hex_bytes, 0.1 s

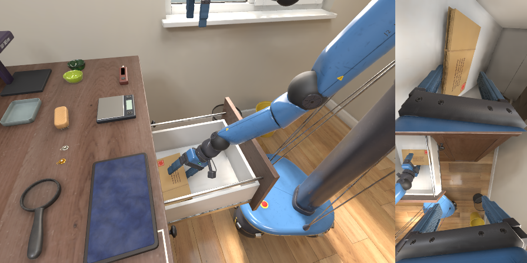R 4 234 798, -6 100 -3, -46 0 89, 94. L -46 684 405, -68 70 -20, -68 -71 -20, 80. Camera 1374, 3 73 68, 100 -4 0

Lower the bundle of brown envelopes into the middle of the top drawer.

8008008008008008000008047EB80381D7FB7FB254
